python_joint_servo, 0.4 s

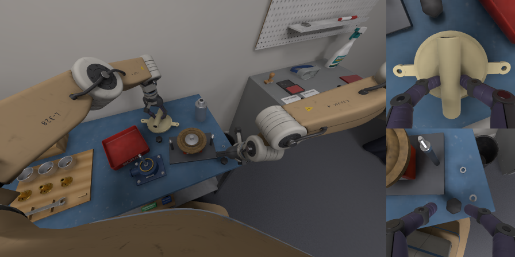R joints 97 14 -120 122 -56 -31 -88, 354 -103 91, 34 18 -92, 20 -97 -12, 39, tips 0 -28 146, 0 28 146. L joints 90 -1 -145 29 -54 45 46, 540 252 75, 0 0 -100, 0 100 0, 22, tips 0 19 145, 0 -20 146. Torso joints 503. Base. Head 7 53. Camera 96 9 603, 59 7 -80, 12 -99 0
right.servo_j([1.702, 0.238, -2.091, 2.126, -0.979, -0.542, -1.540])
right.gripper.move(0.039)
right.move_thumb(0.000, -0.028, 0.146)
right.move_index(0.000, 0.028, 0.146)
left.servo_j([1.567, -0.016, -2.534, 0.504, -0.942, 0.780, 0.804])
left.gripper.move(0.022)
left.move_thumb(0.000, 0.019, 0.145)
left.move_index(0.000, -0.020, 0.146)
torso.move(0.503)
base.move(0.000, 0.000, 0.000)
head.move(0.122, 0.927)

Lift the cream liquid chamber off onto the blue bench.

right.move_thumb(0.000, -0.027, 0.146)
left.servo_j([1.546, 0.020, -2.464, 0.549, -0.957, 0.717, 0.782])
left.gripper.move(0.007)
left.move_thumb(0.000, -0.018, 0.122)
left.move_index(0.000, 0.031, 0.108)
